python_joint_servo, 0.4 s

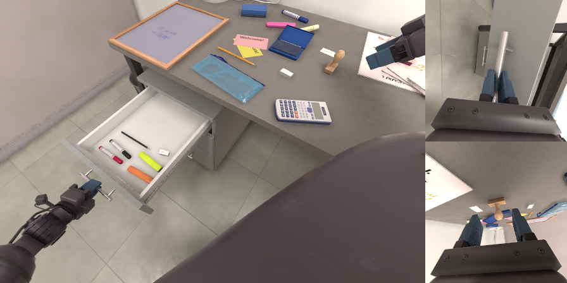R joints 114 147 -115 111 139 -29 -58, 455 -658 344, 56 11 -82, -19 98 1, 58. L joints 52 58 -49 90 6 -3 120, 693 229 28, 63 -57 -53, 22 -52 82, 12. Torso joints 63. Camera 324 -36 635, 43 -27 -86, -53 -85 0
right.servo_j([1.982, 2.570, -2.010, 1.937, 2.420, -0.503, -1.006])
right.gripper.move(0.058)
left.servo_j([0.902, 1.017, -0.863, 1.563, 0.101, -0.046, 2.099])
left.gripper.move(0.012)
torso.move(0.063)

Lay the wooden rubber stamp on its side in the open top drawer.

right.servo_j([2.004, 2.509, -2.033, 1.911, 2.417, -0.482, -1.005])
right.gripper.move(0.052)
left.servo_j([0.904, 1.016, -0.860, 1.557, 0.103, -0.048, 2.102])
left.gripper.move(0.000)
